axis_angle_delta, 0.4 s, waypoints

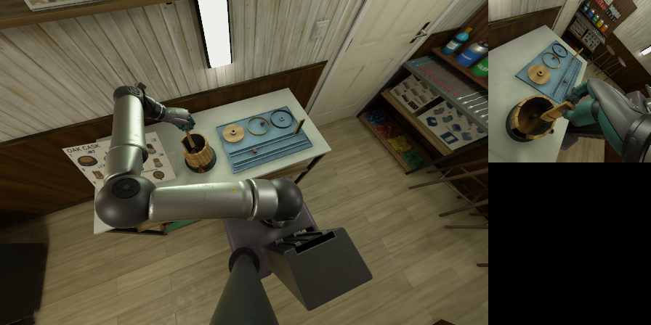R 504 219 344, 0 1 -100, 2 -100 -1, 7, tips 15 36 125, 24 57 126, 6 58 126, -10 43 57, -22 42 51. Base. Camera 0 135 918, 41 -15 -90, -35 -94 0

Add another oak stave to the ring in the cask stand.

position: 1.7 9.9 -2.0; rotation: -0.35 0.08 -0.93 0.8; gripper: 0.0; thumb: 0.2 1.1 -0.3; index: -0.1 -0.7 -0.2; middle: 0.0 -0.3 -0.1; ring: 0.0 0.0 0.0; little: 0.0 0.0 0.0
